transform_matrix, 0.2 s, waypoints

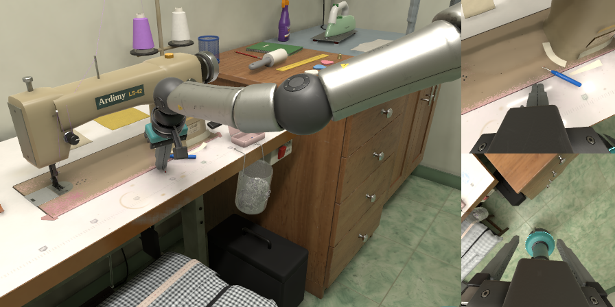R 396 61 321, 0 0 -100, 0 -100 0, 80. L 297 702 59, 44 20 -87, 45 -89 2, 0. Camera -506 598 502, 88 -6 -47, -8 -100 -1
right matrix: 1.000 0.000 0.000 0.396 0.000 -1.000 0.000 0.061 0.000 0.000 -1.000 0.321; gripper: 0.080
left matrix: 0.776 0.448 0.444 0.297 0.400 -0.894 0.204 0.702 0.488 0.019 -0.873 0.059; gripper: 0.000

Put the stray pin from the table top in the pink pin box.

right matrix: 1.000 0.000 0.000 0.396 0.000 -1.000 0.000 0.061 0.000 0.000 -1.000 0.322
left matrix: 0.789 0.420 0.449 0.309 0.376 -0.907 0.189 0.679 0.487 0.020 -0.873 0.085
